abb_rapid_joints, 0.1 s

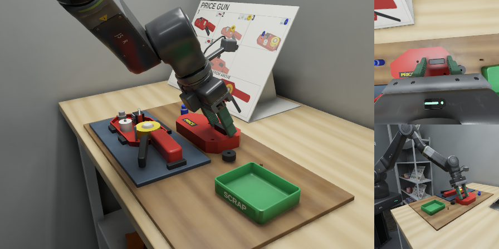R joints -24 53 73 -31 38 -113, 721 153 53, 42 -16 -89, -37 -93 0, 52. Torso joints 461. Camera 177 -204 347, 70 58 -41, 62 -78 -5
MoveAbsJ [-23.8,53.0,73.2,-31.0,38.4,-112.8], vmax, fine, tool0;
g_MoveTo 52.1;
Set_torso [461.3];

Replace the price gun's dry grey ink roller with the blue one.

MoveAbsJ [-24.0,51.8,72.7,-29.9,40.0,-114.0], vmax, fine, tool0;
